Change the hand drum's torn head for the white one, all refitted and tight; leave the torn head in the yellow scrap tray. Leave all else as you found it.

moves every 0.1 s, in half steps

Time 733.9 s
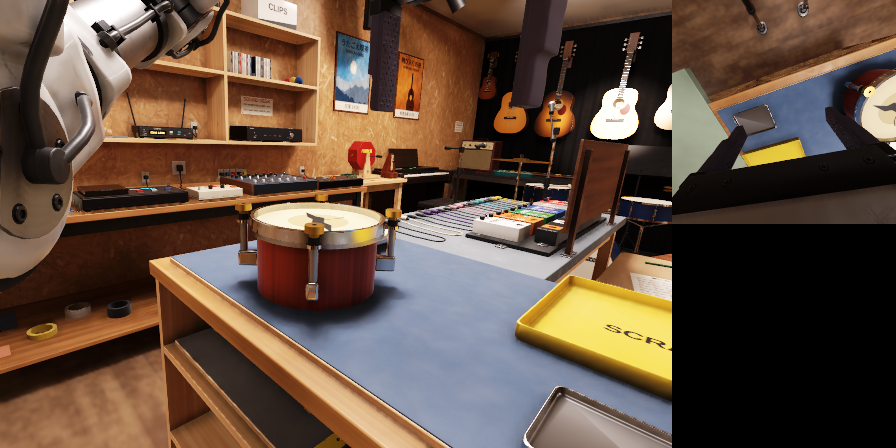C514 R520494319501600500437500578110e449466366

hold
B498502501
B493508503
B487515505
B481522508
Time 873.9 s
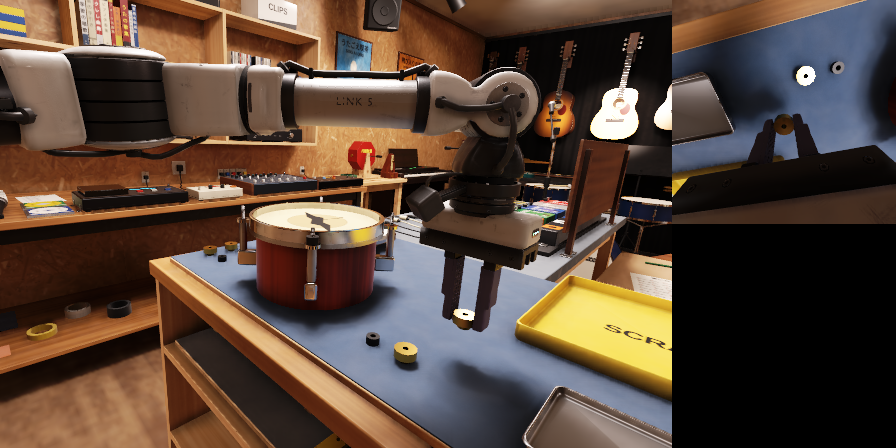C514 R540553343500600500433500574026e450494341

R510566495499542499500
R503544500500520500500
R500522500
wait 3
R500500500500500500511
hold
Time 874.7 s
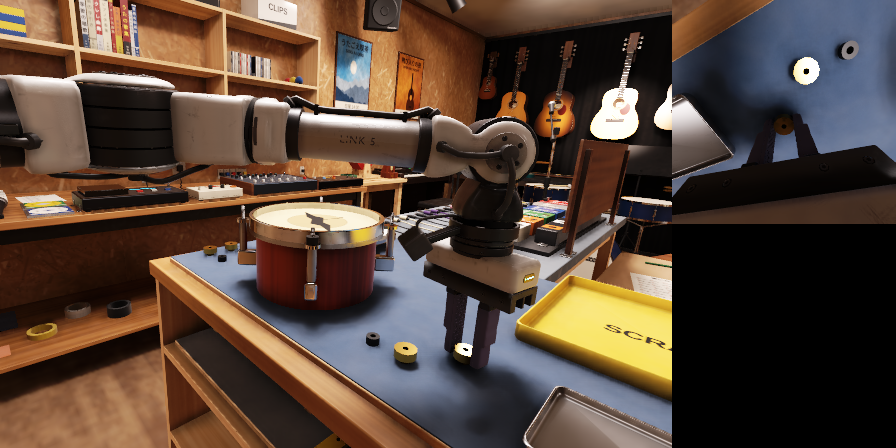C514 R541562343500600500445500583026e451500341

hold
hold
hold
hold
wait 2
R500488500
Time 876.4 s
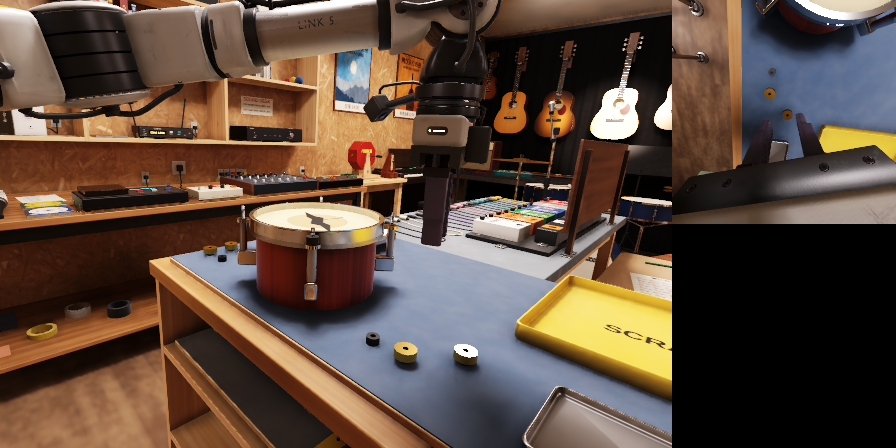C514 R530528348501600500540500592034e441484345

R422484537500584500500e425494540
R413496542501584501500e417502541
R409502544501584501500e414506538
R409506544500582500500e412512534
R413504542499578501500
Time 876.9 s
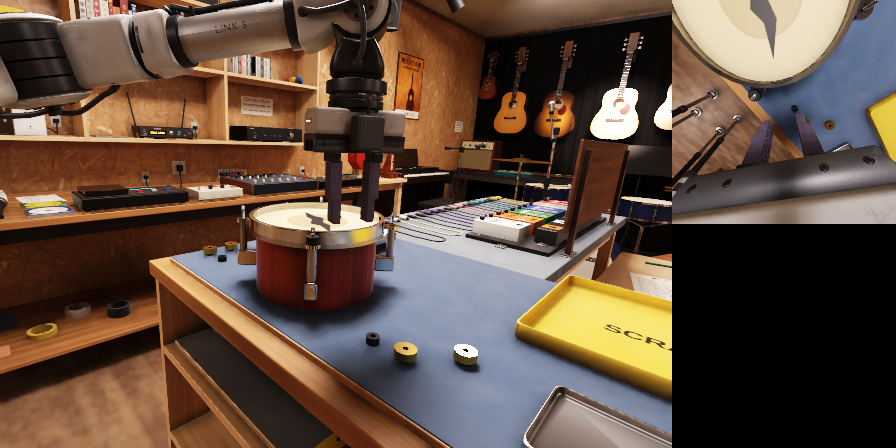C514 R504527360501600500595499530034e418485356

R427504536499564501500
R447502525500548500500
R472504513500528500500
hold
R500500500
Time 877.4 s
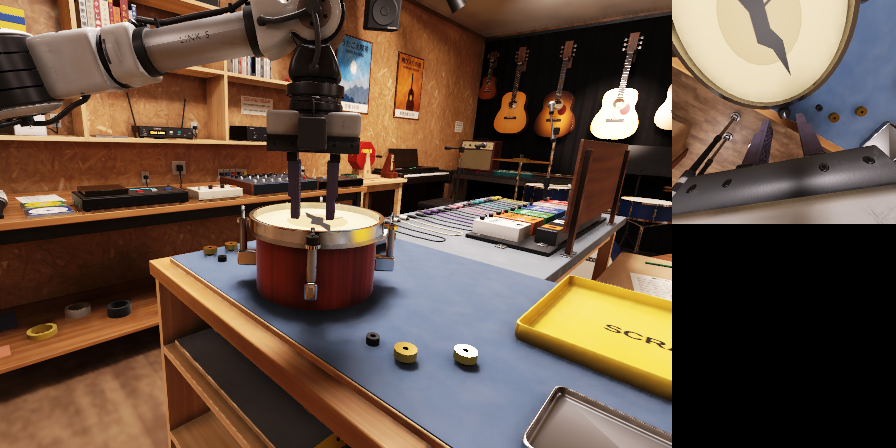C514 R494527365501600500600499500034e406488359

hold
hold
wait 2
R500518500e499502501
R500536500e497510503
R501540501
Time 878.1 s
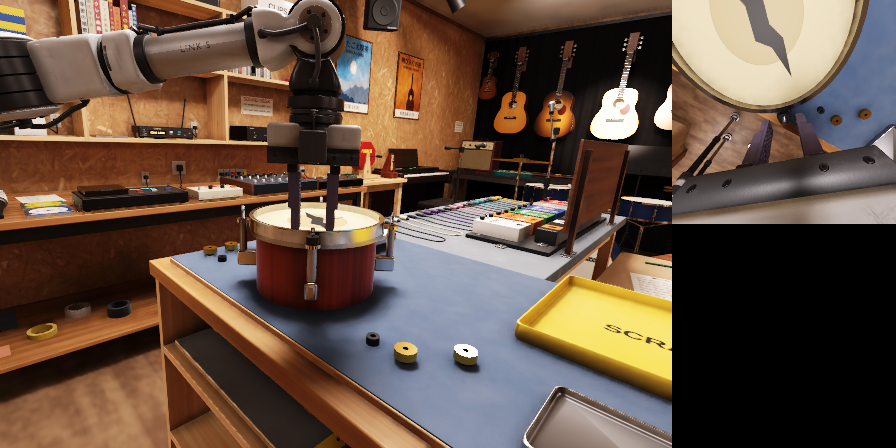C514 R494532365500600500600500500034e406489359

R500534500500500500466
R500520500
hold
hold
hold
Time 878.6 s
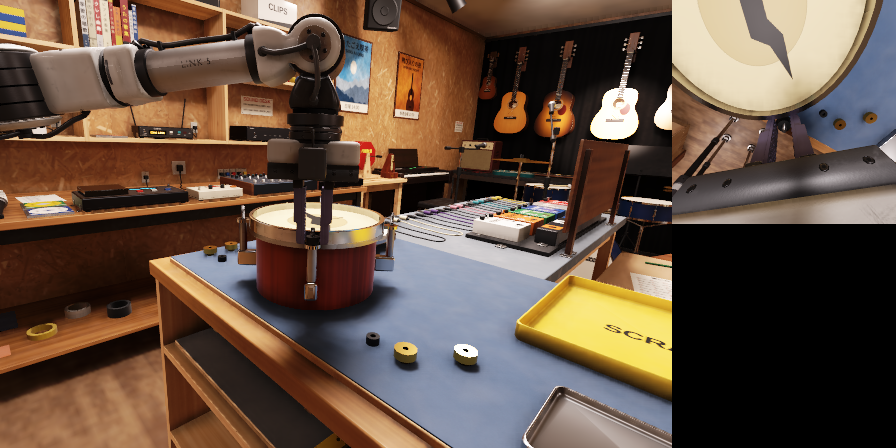C514 R495535365500600500600500500017e406492360

hold
hold
hold
R500488500
R500476500
R500468500
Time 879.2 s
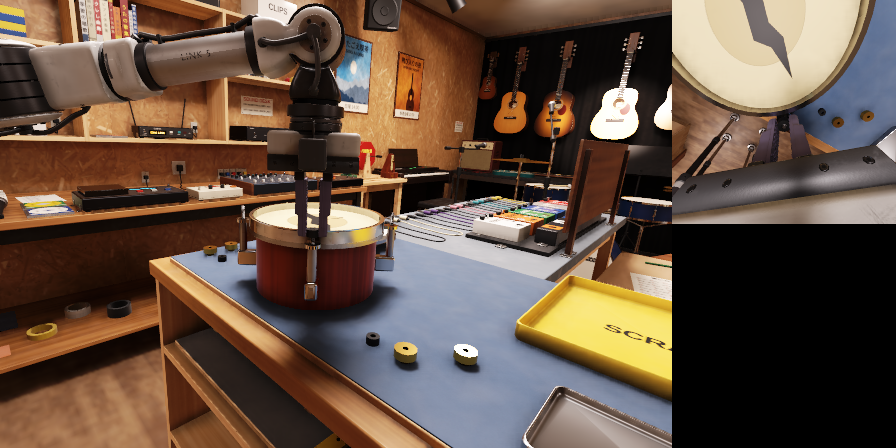C514 R494532365500600500600500500016e406491359

R500464500
R500464500
R500470500e504478496
R500482500
hold
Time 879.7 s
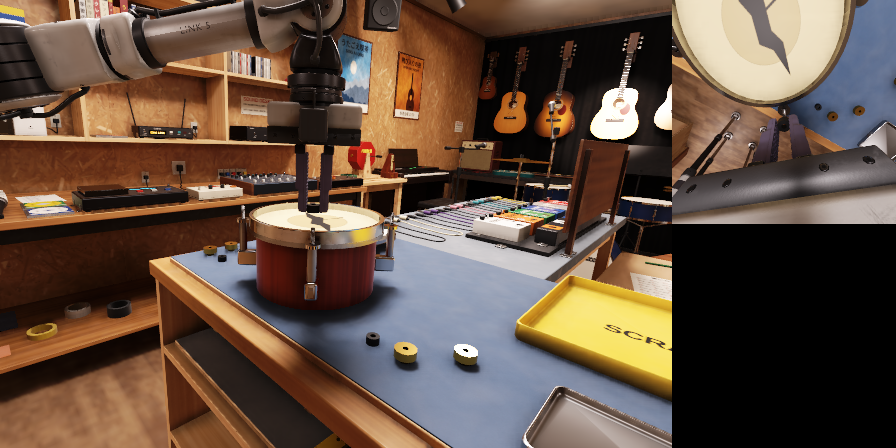C514 R494525365500600500600500500016e407486358

hold
hold
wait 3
R525500490
R554500479
R579502470
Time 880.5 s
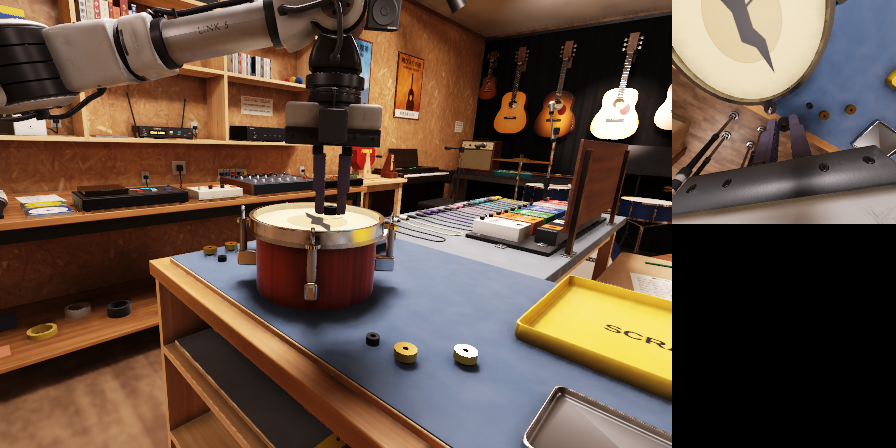C514 R500525363500600500600500500016e412486357

R593504466e591492472
R598512464501502499500
R596524466
R582552469501502499500
R565578476e557532476
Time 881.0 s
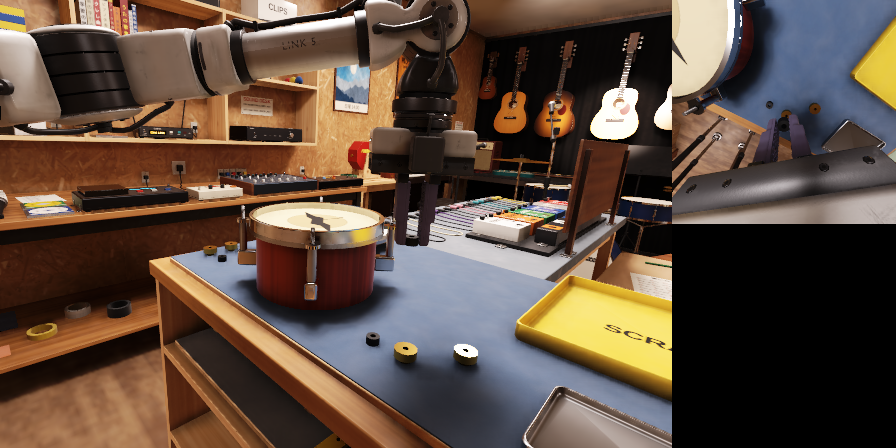C514 R526534353500600500600500499016e436489349

R543596485
R524602492
R515598495500502500500
R511588497e511540497
R507568498
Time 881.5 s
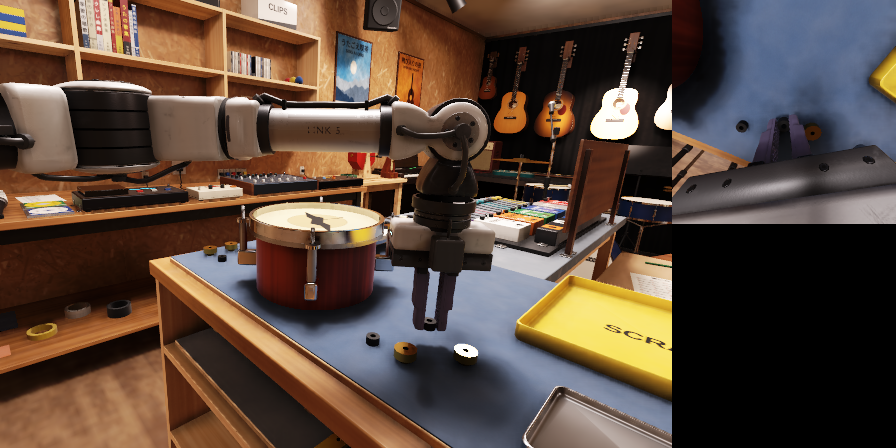C514 R532557351499600500600501498016e442501347

R503544500
R500520500
R500508500
hold
hold
R500500500500500500511
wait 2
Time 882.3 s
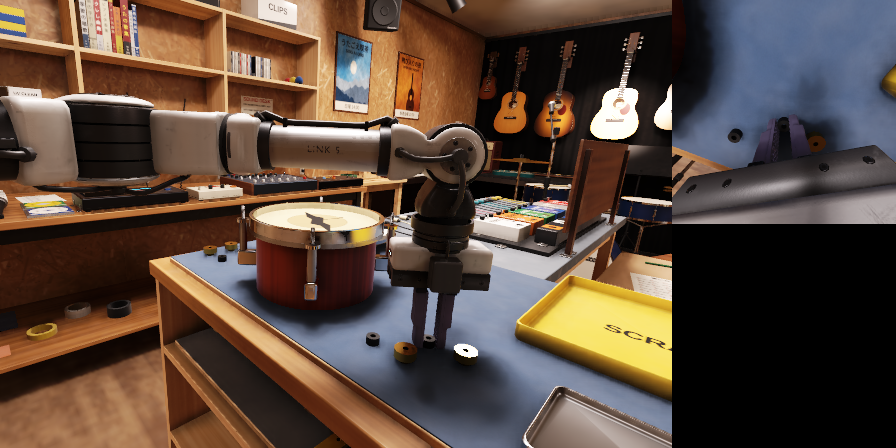C514 R533563351500600500600500498016e442504347

hold
hold
hold
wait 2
R500488500
R500476500500498500500
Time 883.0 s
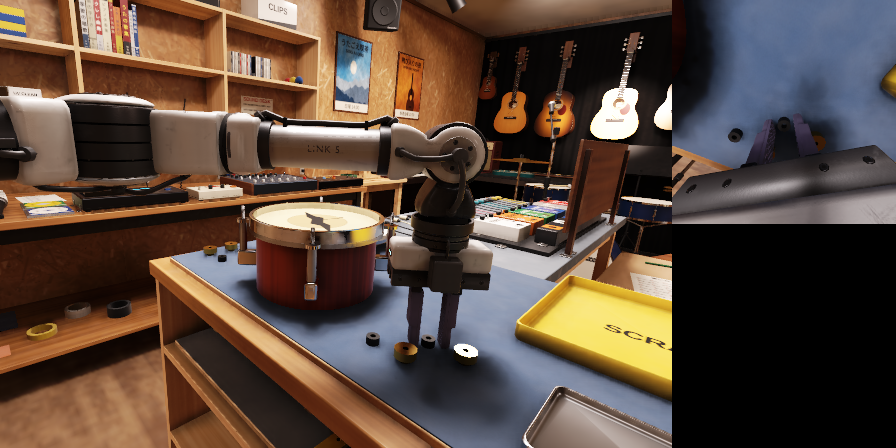C514 R532562351500600500600500498027e442504347

R497464500500484500500
R493454502500466500500
R490444505500444500500
R489438506500424500500e490462502
R486436506499416501500e492458500
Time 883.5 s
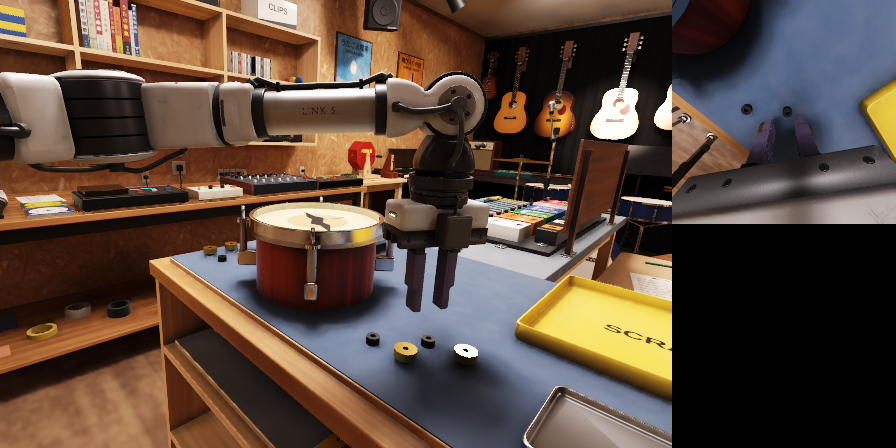C514 R531549352500600500593500538027e441497347

R486436506499414501500e489464501
R483438506500414500500e486470503
R479444508500414500500e483466504
R474450511499412501500
R471456514499412501497
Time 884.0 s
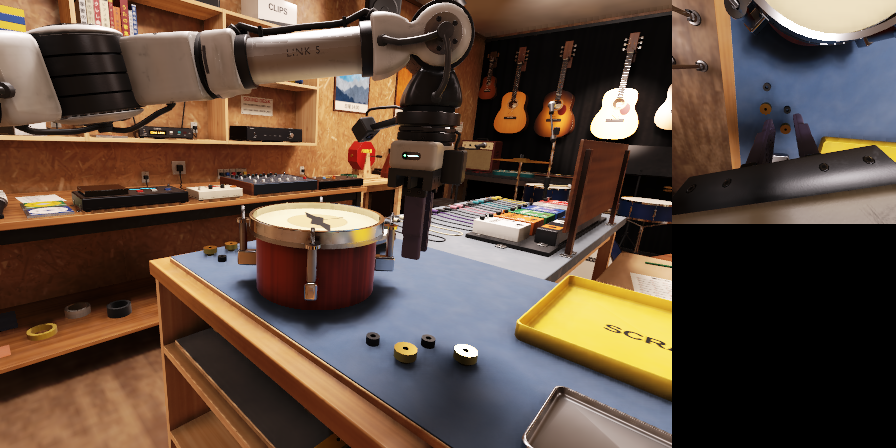C514 R525533354500600500536500593027e437488348

R465464517500414500500e468476511
R461472519500414500497e461474513
R454480520499412499497e457482517
R450488522499412501500e450486516
R444494525499414501500e447486517
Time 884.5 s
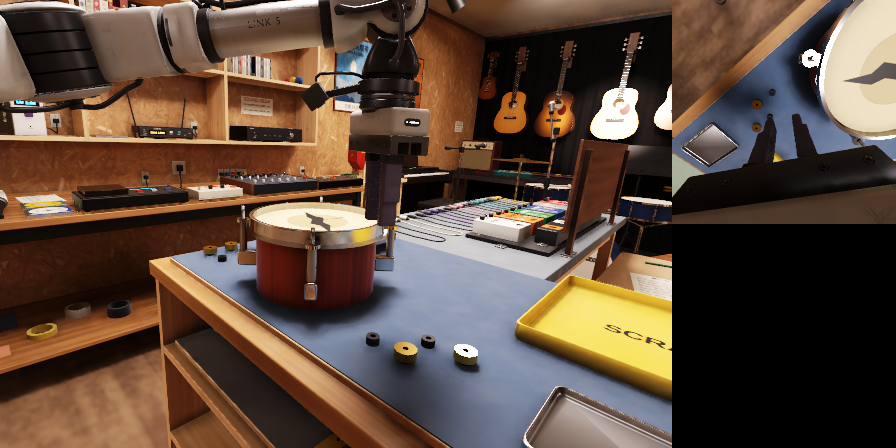C514 R514526360500600500456500590024e425483352

R440498527499414501500e441488517
R439500528499412501500e436488514
R439502528500412500500
R439502528500414500500
R439502528499414501500e441486505
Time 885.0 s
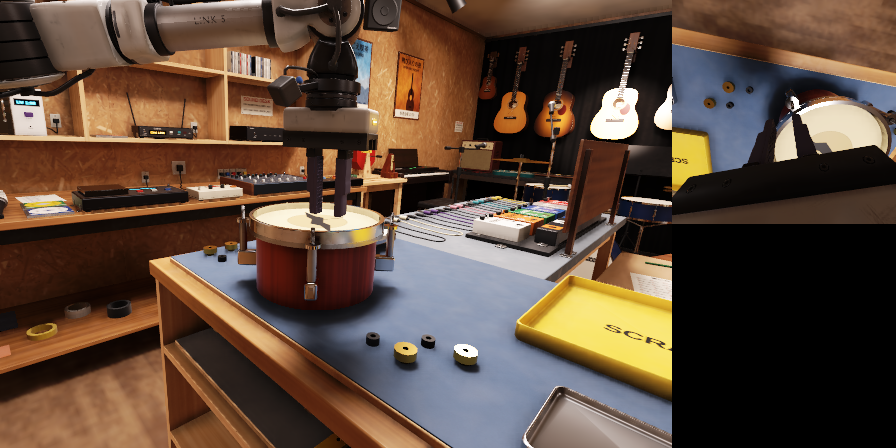C514 R498526367500600500404500530024e409480356

R439502528499414501500e442480501
R439500528500414500500
R439500528500414500500
R440502527499416499500e445484495
R449502524497428500500
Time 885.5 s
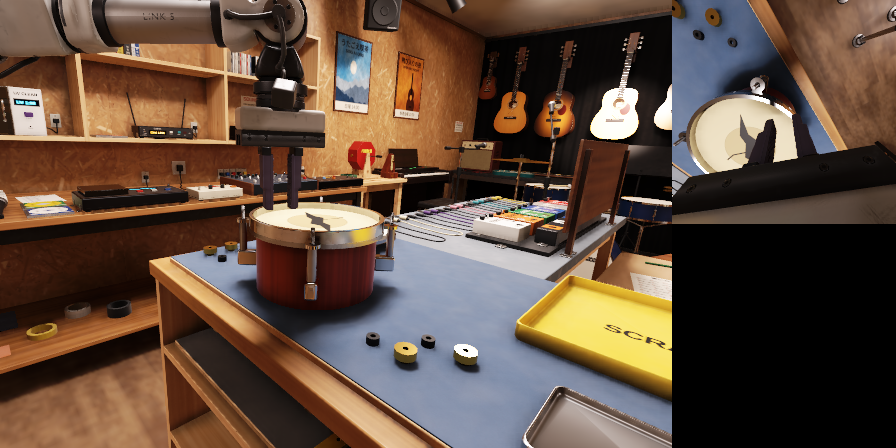C514 R481526374501600500413501452024e392475356

R460500517499444501500
R479500511500468500500
hold
R500500500
hold
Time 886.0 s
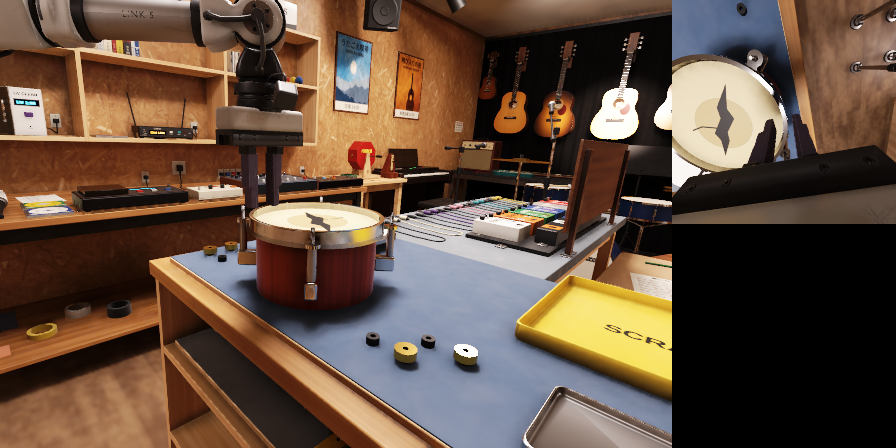C514 R475526377501600500428500430024e388474355

hold
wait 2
R501520501e500502506
R502538504500502503500
R501542501
R501538501500500500476
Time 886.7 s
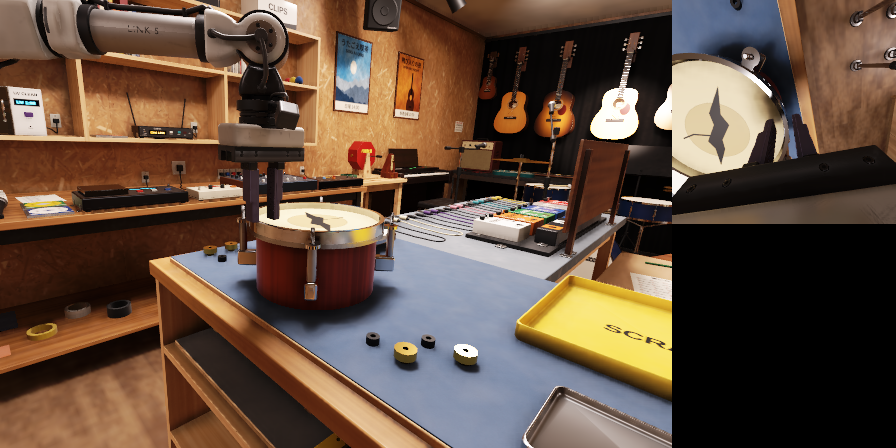C514 R476533377499600500428499431024e388476357

R500520500
hold
hold
hold
hold
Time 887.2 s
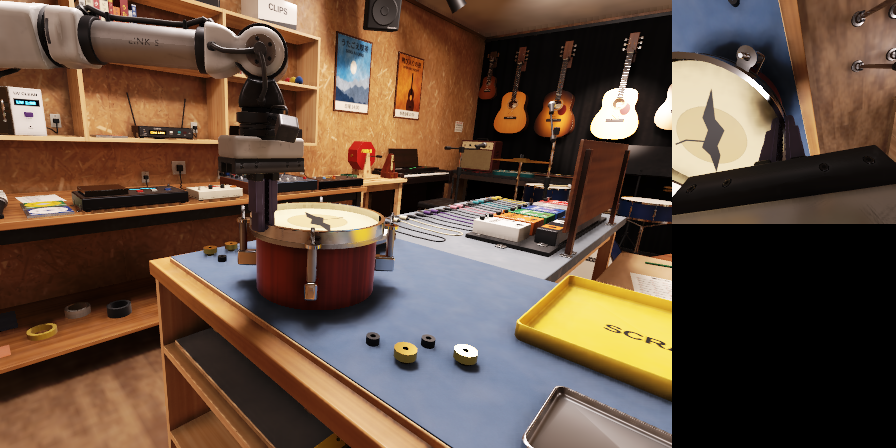C514 R476535377500600500428500430006e388477357

hold
hold
R500494500503502497500
R500486500504502496500
R501478501
R501472501
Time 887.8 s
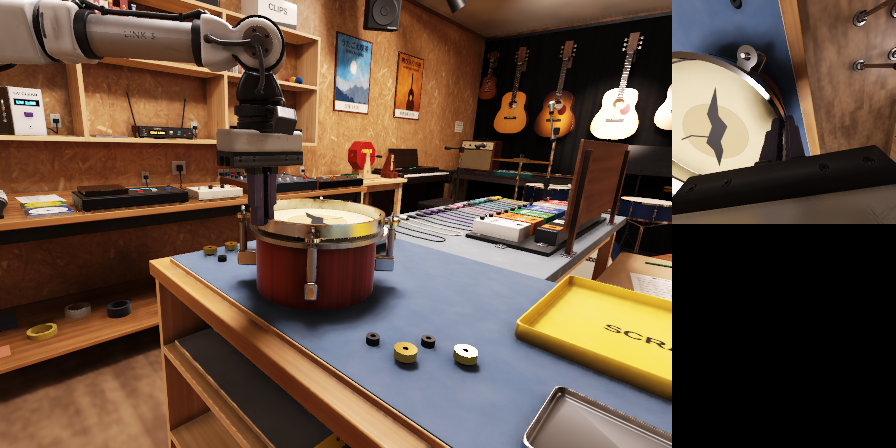C514 R475533377501600501428501431006e387477357

R501470501
R500466500e498480493
R501462499
R501460499e500492497
R501474501e500502500
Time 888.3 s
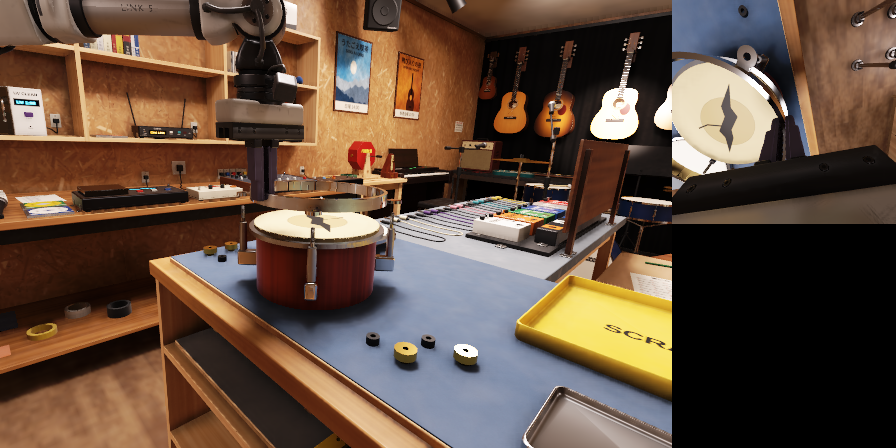C514 R476523377501600501428502431006e388473355

hold
hold
R500498500503500497500
hold
hold
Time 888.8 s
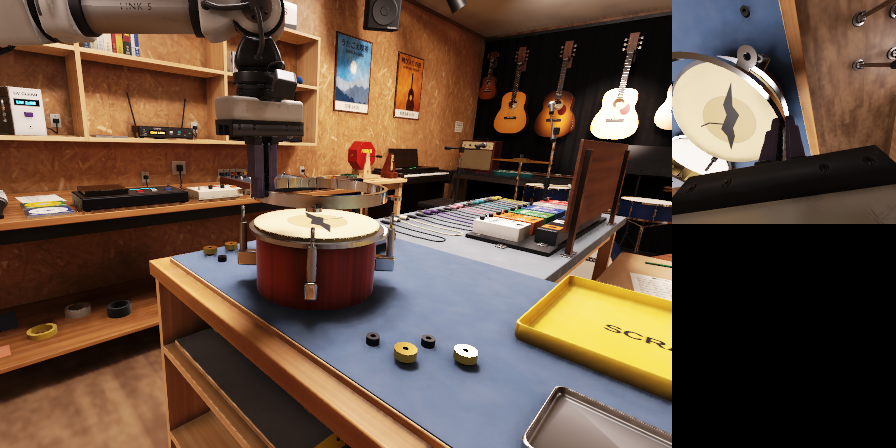C514 R476523377502600502428502431006e387473355

hold
R519498477
R538498453501502499500
R555498434501504499500
R562498424500504500500e555490496
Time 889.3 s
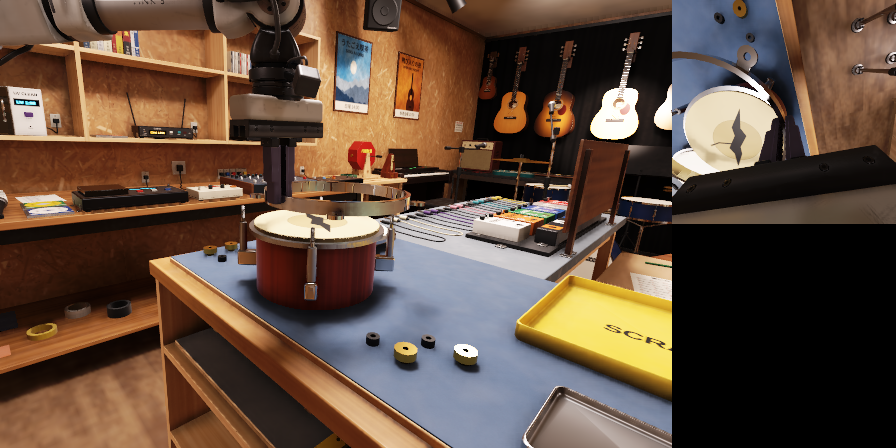C514 R485523367501600501427502432006e393473356

R567498418500506500500e563486493
R568498416501506499500e568490491
R568498416501504499500e567494488
R567498418500504497500e570494486
R566498419500506497500e570496483
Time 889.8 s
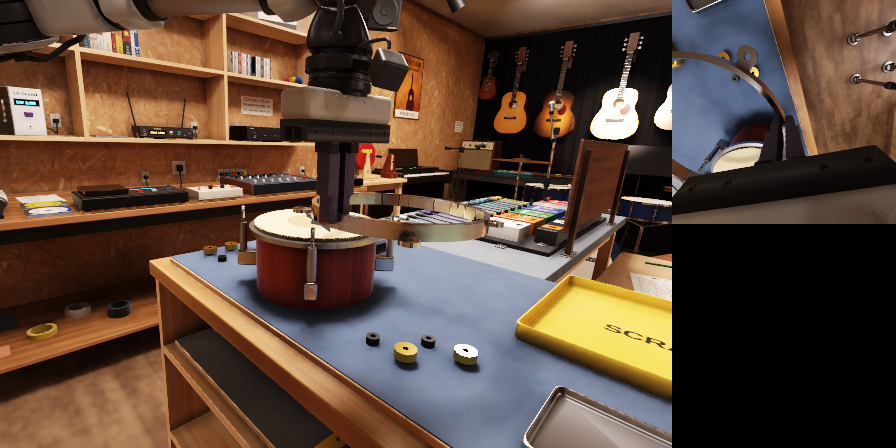C514 R503523344500600501424501435006e412471353

R565506424e573500480
R552530437500504500500e560510485
R538556456e544524494
R517574478e522536506
R505582494e506536511
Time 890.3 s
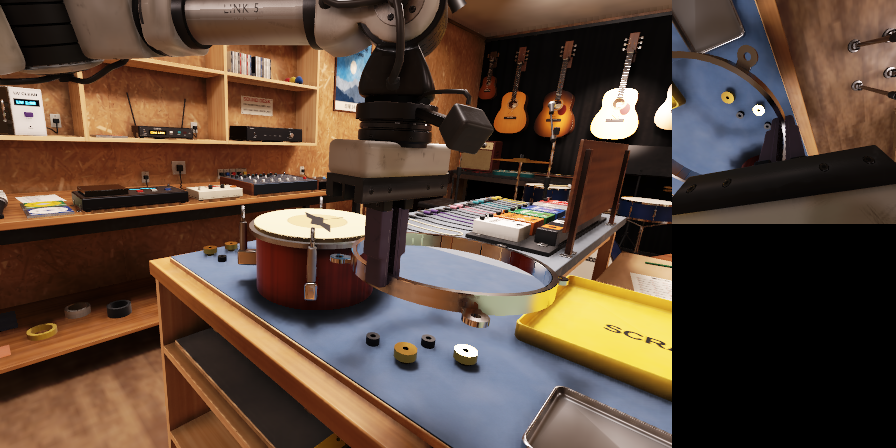C514 R514537331499600500422500437006e426476350

R499584501e499536513
R499582501e502536510
R500578500e503534508
R500570500e505532507
R500552500e504524504
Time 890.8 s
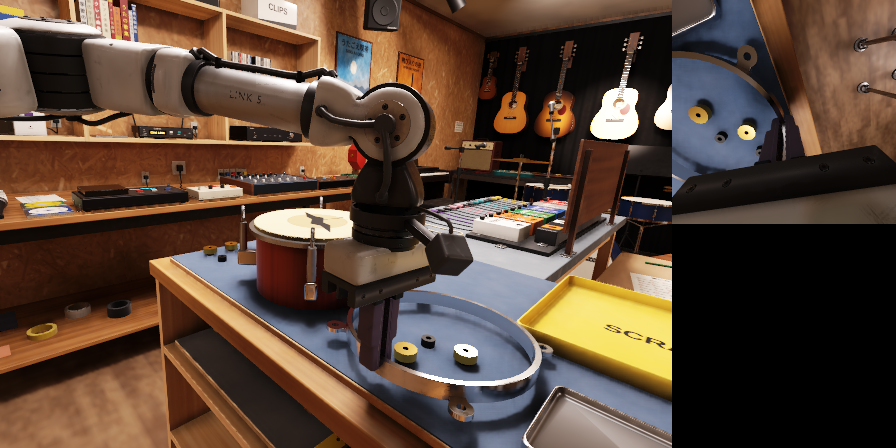C514 R514558332499600500422500437006e427486353

R500534500500500500518e500516503
R500516500
hold
hold
hold
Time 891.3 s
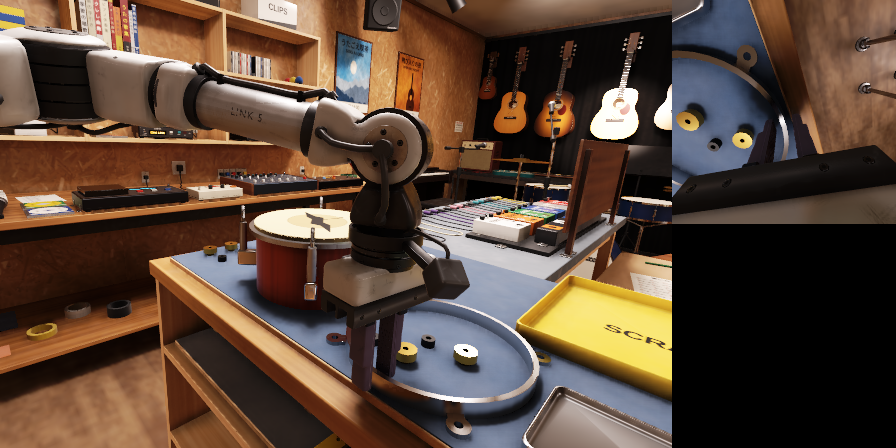C514 R514561332499600500422500437024e428488353

hold
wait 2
R500486500
R499472501501500499503
R497456506503500494500
R491444510505502488507
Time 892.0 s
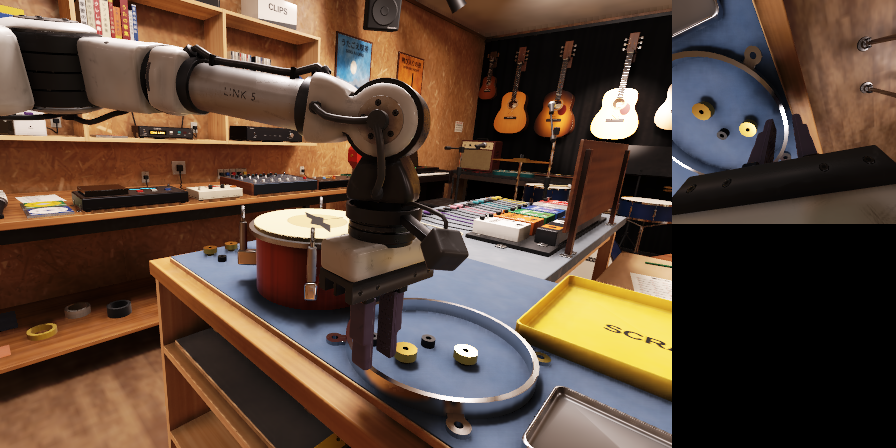C514 R513554332503600502422503438024e426486353

R470438527508502485500e440458510
R450438543509502487504e416456512
R432450557508502488500e400468514
R424464563507502490500e392480512
R419472564505500491500e390488508
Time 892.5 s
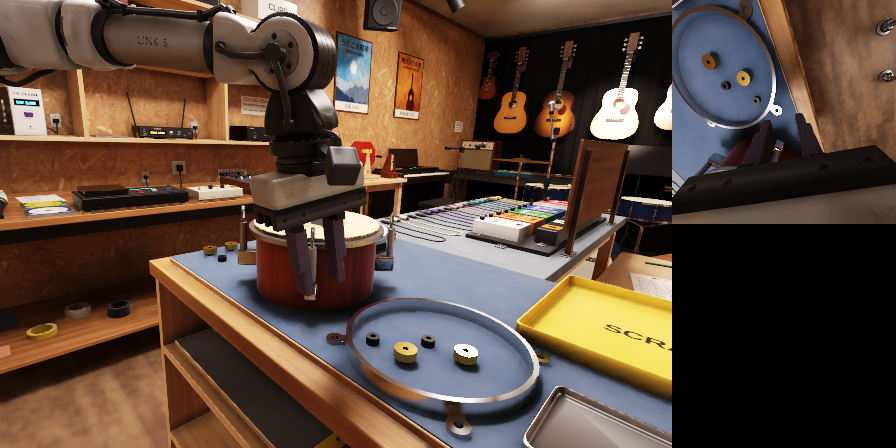C514 R497541346515598509422517440032e403477356

R419472564505500491500e391492501
R419470564505502491503e391496495
R421472566507502490500e392500488
R424476569512502481500e379512481
R428482570520504469500e363530472
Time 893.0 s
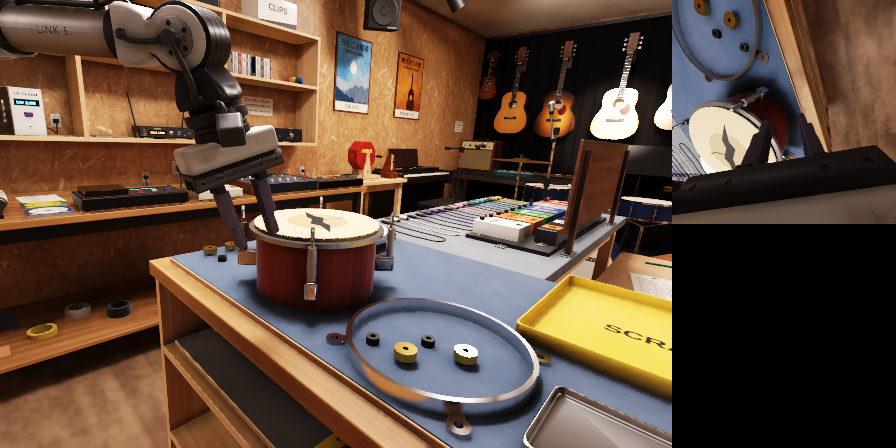C514 R475533364529594517425534443035e372477354

R444496568530508449500e347564460
R460508561539510433500
R475512548545510427500
R486512536545510427500
R493510529544510429500
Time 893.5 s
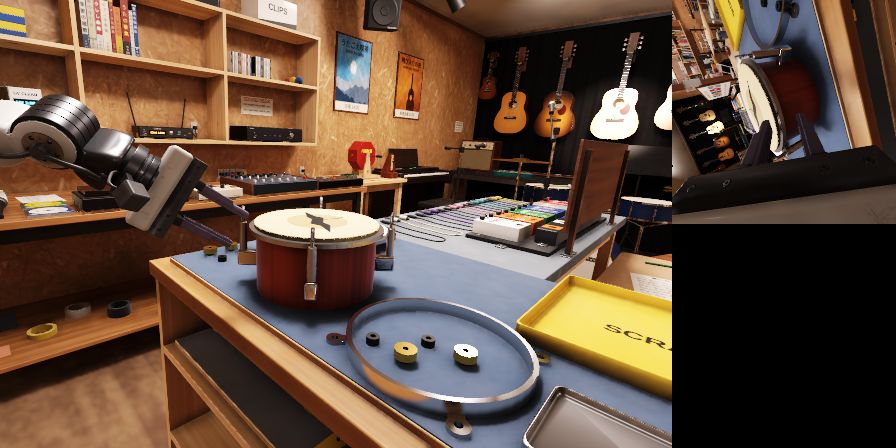C514 R467535377574555540455584469035e334509339

R493510526542510430500e459702403
R491508522537508439500e485660410
R491506516530506452500
R493504510519504471500
hold
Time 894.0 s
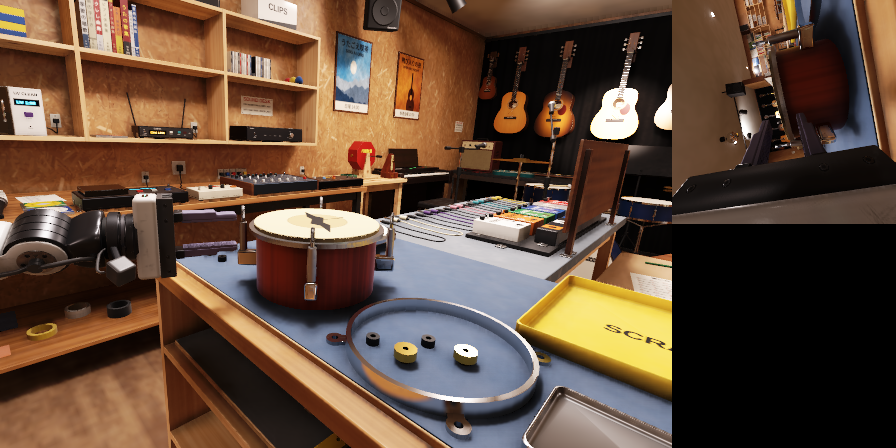C514 R465537382591501542499600500035e330546319

hold
hold
hold
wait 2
R512502505
R523504513
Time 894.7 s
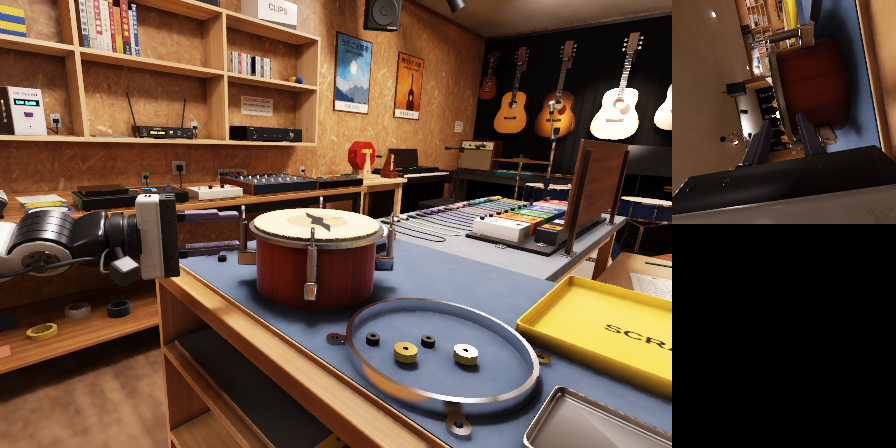C514 R466538383591500542500600500035e331547320

R526504516
R522502512
R519500509
R515500508500500500465
R507500504
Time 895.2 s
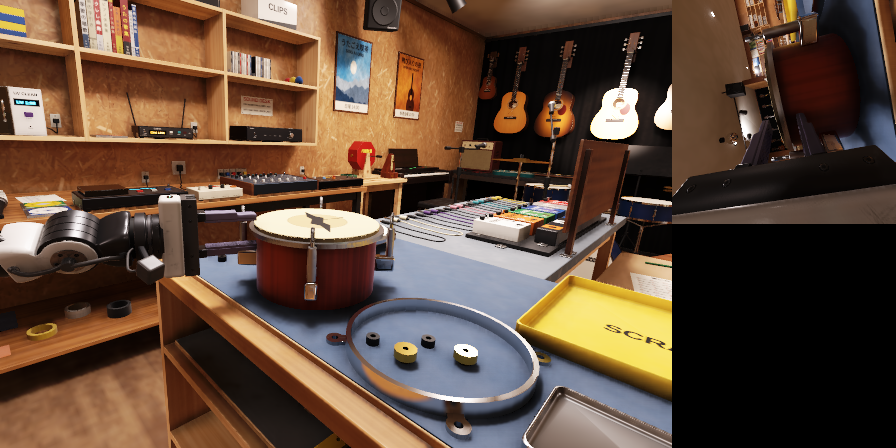C514 R471538386591500542500600500035e336549324

R503500500
hold
hold
hold
hold
hold
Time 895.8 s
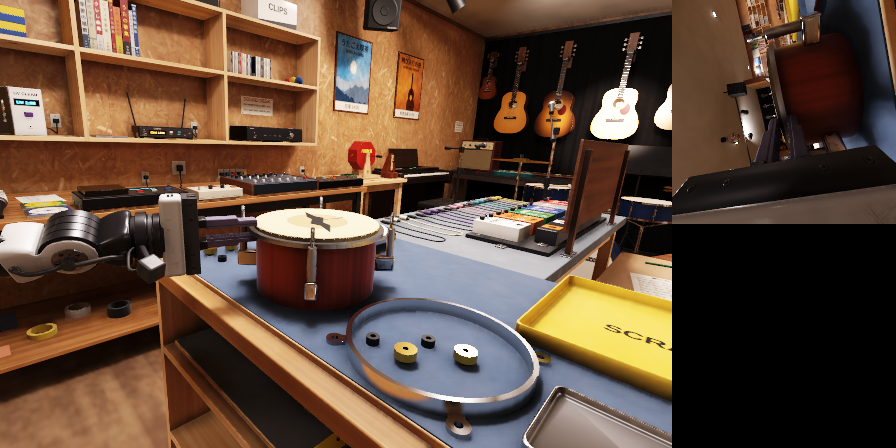C514 R471537386591499542500600501013e336550324

R501506501499500501517
hold
hold
R500504500
hold
hold
